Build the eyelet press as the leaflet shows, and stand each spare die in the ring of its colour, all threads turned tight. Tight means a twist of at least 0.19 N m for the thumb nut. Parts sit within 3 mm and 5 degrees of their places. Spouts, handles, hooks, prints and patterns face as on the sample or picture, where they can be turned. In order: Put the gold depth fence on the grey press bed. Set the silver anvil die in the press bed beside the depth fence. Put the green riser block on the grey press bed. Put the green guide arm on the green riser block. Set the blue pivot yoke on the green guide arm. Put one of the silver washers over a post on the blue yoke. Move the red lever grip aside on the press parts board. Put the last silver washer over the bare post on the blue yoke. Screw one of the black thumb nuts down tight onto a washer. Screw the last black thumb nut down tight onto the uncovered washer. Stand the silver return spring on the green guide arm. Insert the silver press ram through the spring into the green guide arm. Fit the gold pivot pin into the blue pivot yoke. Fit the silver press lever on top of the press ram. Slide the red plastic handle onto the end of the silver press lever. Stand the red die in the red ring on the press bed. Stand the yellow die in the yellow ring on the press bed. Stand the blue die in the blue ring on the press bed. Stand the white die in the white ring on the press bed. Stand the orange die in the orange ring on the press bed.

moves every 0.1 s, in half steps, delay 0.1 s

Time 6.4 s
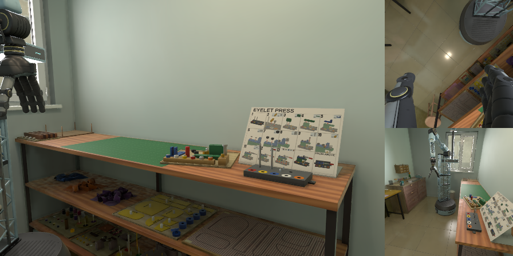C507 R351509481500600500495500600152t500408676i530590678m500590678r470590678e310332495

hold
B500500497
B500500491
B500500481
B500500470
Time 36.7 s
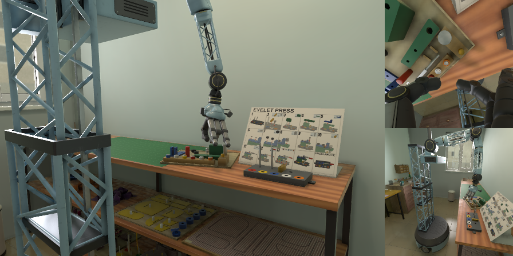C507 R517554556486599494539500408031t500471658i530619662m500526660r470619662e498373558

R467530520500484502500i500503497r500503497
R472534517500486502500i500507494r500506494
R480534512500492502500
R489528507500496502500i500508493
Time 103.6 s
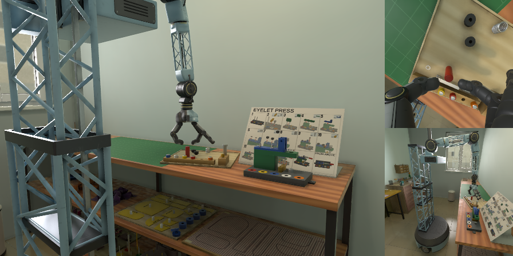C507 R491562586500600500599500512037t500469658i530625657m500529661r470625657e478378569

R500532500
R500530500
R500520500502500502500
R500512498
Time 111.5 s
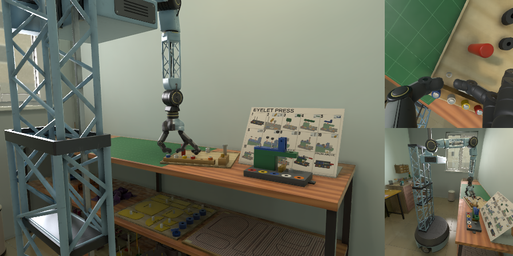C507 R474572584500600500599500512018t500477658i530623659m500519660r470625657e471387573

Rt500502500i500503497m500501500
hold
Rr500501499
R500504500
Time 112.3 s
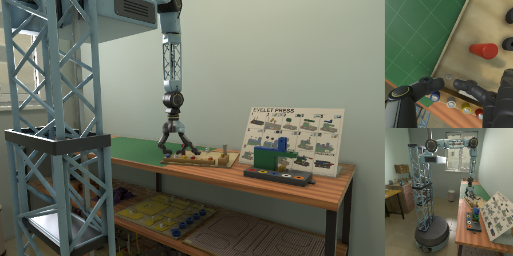C507 R474575584499600500599501512017t500479657i530622659m500519660r470623658e472390573

R500522500
R500516500
R500510500
hold
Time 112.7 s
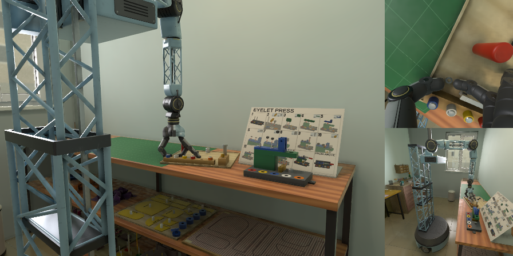C507 R474579584499600500599501512017t500479657i530622659m500519660r470623658e473395574

hold
Rt500501501i500503498m500499501
Rt500504500m500496500
hold
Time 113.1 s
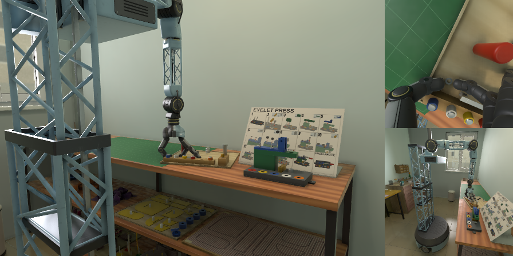C507 R474580584499600500599501512015t500480658i530623658m500518660r470623658e473395573

Rt500504500m500495500
Rt500504500m500496500
Rm500496500
Rt500499500m500499500
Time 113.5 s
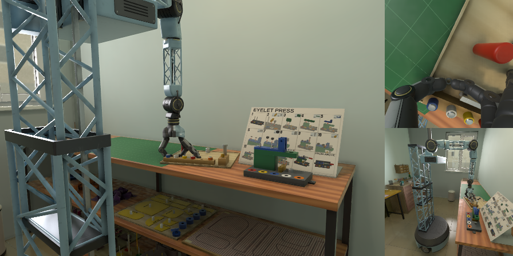C507 R474580584499600500599501512007t500483658i530625657m500514660r470623658e473395573

Rt500500499i500497503m500497498r500499500
Rt500501498i500493506m500495497r500495504
Rt500503499i500493506m500495498r500493506
Ri500492506r500493506
Ri500492506r500493505
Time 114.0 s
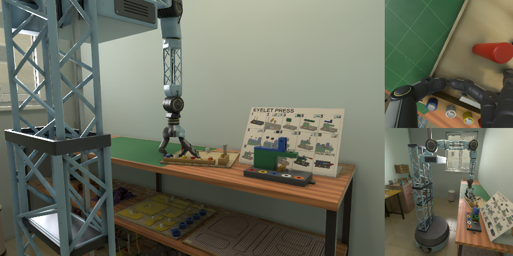C507 R474580584500600500599500512007t500482658i530619661m500513660r470619662e472395574

Rt500503498i500492506r500493505
Ri500492506r500493505
R498496500i500492506r500492506
R498484498
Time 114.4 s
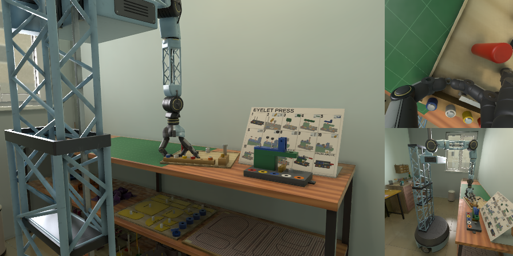C507 R475579584501600500599499512007t500483658i530616664m500514660r470617664e472394574

R505464495i500492505r500492505
R516444488
R532422482i500495503r500497502
R543406473i500495503r500495503
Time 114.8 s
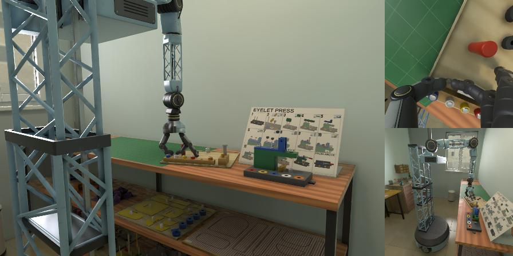C507 R476570583500600500599500512007t500483658i530607670m500514660r470607670e476383571

R552396468
R559396463498500500500i500497502r500497501
R570408456i500498501r500498501
R576424451r500498501
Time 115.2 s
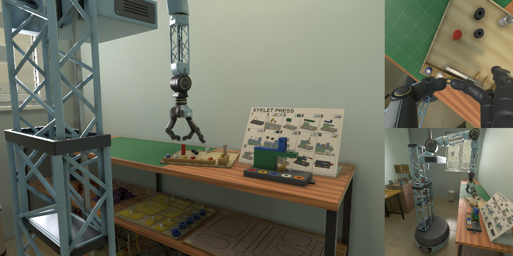C507 R488549576500600501599500512007t500483658i530602673m500514660r470603672e484363562

R587448446
R596470441
R602488436i500499500r500498501
R606496434500502500500
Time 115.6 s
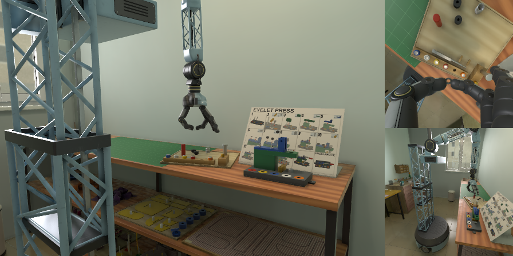C507 R504540566500600500599500512007t500483658i530601674m500514660r470602673e494356553

R609500432
R609500432
R607500432
R607500432
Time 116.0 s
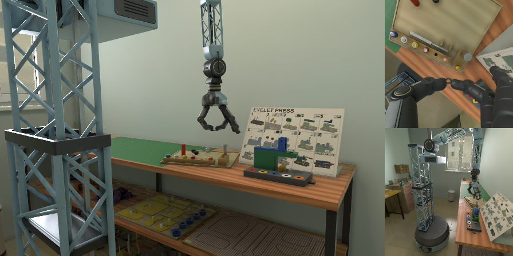C507 R529539550499600500599501512007t500483658i530600674m500514660r470600674e516356536

R609504432
R609508432
R606514434
R600520437
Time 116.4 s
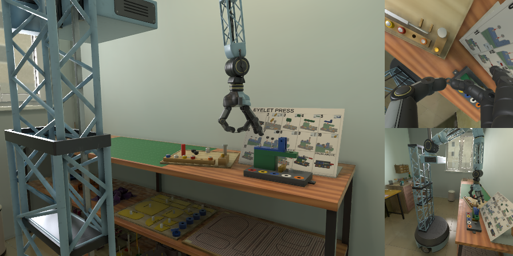C507 R549540538499600500599501512007t500483658i530600674m500514660r470600674e527358525

R583528447
R563530461
R537526476
R519518490
